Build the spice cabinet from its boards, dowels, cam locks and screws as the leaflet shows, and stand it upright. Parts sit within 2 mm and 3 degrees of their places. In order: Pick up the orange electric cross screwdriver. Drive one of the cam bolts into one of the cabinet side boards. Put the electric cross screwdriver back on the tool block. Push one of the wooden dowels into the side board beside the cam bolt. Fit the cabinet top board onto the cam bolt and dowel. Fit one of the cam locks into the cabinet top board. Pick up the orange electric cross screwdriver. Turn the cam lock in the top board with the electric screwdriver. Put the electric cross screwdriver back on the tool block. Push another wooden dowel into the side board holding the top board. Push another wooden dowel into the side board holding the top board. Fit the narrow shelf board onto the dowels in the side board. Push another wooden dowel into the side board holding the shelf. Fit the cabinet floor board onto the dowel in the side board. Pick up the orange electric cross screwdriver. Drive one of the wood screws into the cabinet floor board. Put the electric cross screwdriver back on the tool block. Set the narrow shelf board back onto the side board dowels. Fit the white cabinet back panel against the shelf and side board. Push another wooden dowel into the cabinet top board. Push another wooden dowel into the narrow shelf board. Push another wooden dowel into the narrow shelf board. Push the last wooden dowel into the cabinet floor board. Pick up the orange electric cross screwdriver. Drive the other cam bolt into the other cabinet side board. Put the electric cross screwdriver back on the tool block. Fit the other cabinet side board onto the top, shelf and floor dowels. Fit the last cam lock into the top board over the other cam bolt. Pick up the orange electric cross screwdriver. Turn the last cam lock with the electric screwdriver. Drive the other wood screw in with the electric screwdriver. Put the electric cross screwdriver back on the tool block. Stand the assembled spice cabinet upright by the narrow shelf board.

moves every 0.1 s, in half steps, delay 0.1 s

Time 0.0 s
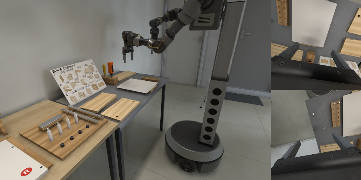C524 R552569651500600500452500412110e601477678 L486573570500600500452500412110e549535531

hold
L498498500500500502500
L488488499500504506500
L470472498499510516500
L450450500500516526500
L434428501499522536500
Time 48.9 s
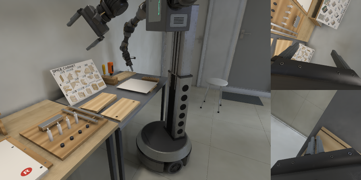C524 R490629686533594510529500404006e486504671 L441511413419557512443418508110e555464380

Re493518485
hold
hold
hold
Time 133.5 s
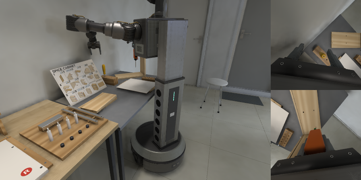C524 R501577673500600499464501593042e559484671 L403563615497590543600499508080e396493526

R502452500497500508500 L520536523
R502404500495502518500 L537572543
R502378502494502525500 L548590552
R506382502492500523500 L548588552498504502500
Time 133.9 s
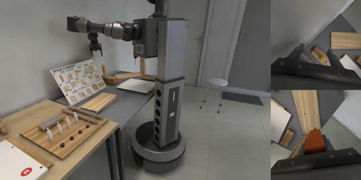C524 R501568673494600498464500593042e565479672 L406570619497591542600499508080e395496531

R504382500492500523500 L548590551491526511500
R502382500492502523500 L546592549481552519500e525520614
R508382501492502523500 L546590547476568524500
R520390504494502523500 L546588547476572524500
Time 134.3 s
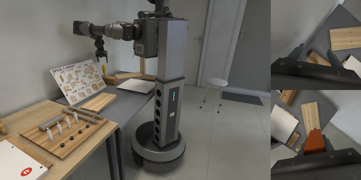C524 R502547673480598493465499594042e579469672 L414586629498592538600504496080e398502551

R551414512494502523500 L548586547475574520500
R580448520492500523500e625502515 L548586545475574516500
R598472527492500523500 L548588545475576512500
R606490528492500523500 L546586547477576510500
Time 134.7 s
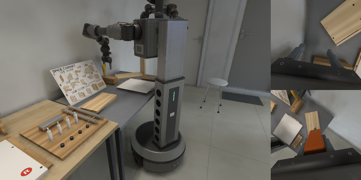C524 R511526675462592488466498594042e600465673 L425608639499598519579513439080e409508576

R608496528492502523500 L546586545476576506500
R608496526492502523500 L541578543478572504500e601562593
R606496526492500523500 L526550526486546503500e570548555
R606496526492500523500
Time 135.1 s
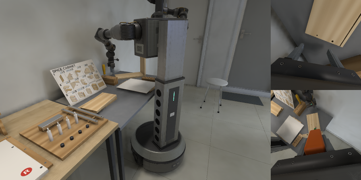C524 R533525682447584484468498595042e630475673 L434625649501600502535502407080e428519597

R606494524494502521500 L498500500
R600500520494502521500 L500498498
R582534520492500523500
R557574516492500523500
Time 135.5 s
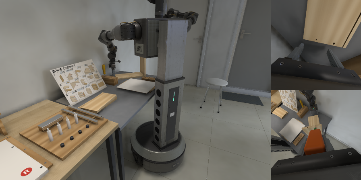C524 R555524687435573481469497595042e653486666 L435628650500600500528500404080e432522600

R533600510492500523500
R516606505492502523500
R506606500494502523500
R502608498494502523500
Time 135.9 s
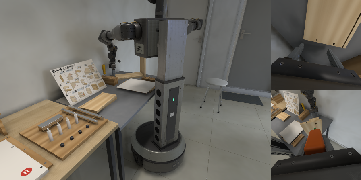C524 R563543689424560476469498595042e665501661 L436628650500600500528500404080e432522600

R502608500494502523500e504540498 Le498500500
R502610502492502523500
R500608500492500523500
R500610498492500523500
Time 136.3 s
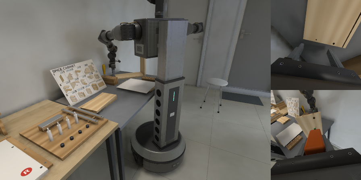C524 R564565689415546475470498596042e666510660 L436628650500600500529500404080e431522600

R498606500494502523500
R500610500492502523500
R500610500492500523500
R500608500492500523500
